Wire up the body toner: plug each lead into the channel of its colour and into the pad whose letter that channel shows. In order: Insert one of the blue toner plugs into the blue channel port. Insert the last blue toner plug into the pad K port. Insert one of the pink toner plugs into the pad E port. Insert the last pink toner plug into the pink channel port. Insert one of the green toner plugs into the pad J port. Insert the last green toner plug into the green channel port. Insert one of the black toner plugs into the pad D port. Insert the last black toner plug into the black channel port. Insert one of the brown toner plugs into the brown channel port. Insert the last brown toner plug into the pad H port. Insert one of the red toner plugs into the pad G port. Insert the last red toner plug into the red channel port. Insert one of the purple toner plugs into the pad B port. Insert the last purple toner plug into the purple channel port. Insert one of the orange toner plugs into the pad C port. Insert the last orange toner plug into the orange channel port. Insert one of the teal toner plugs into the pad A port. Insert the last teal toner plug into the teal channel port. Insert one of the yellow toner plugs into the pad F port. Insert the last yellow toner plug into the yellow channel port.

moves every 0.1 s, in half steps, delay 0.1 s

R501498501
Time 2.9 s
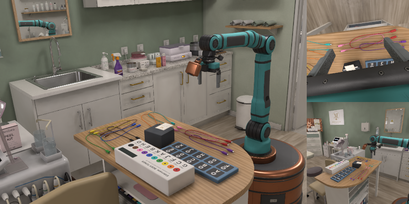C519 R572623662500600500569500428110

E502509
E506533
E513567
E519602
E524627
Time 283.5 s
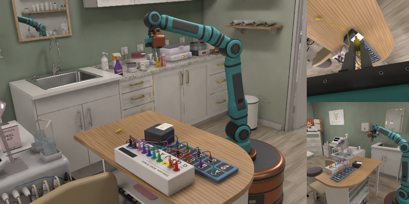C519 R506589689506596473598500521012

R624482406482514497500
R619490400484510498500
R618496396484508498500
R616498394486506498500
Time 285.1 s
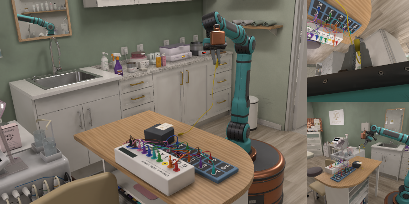C519 R577586625501584445600500501012

R599514383484504500500
R578532378482504502500
R555552373482504502500
R520572378480502500500
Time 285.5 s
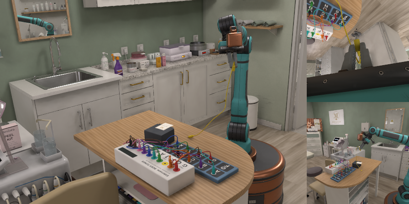C519 R593588607500579439600499499012

R490588386480502500500
R459598399482500500500
R440604412484500502500
R426608420484500502500
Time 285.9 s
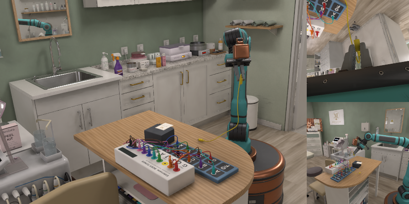C519 R593602587499572431600499497012

R420608428486500502500
R418606430486500500500
R418606432486500500500
R420610432486502500500
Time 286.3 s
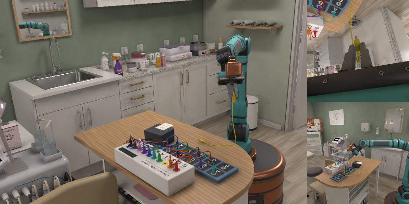C519 R581619575499567426600500498012

R423612436486502502500
R431616442488502502500
R437622448488500502500
R449624459490500500500
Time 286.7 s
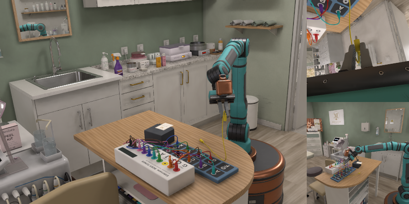C519 R569637565498562421600500497012

R461618469
R478584485
R488546494
hold
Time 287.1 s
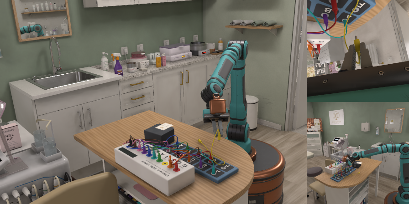C519 R563655559498559419600500497012

hold
hold
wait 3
R498496504
hold
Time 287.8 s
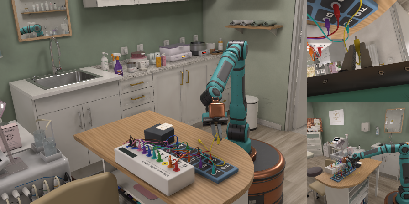C519 R563656559498559419600500497012

hold
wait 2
R500514502
R500532502498500500500
R500534502
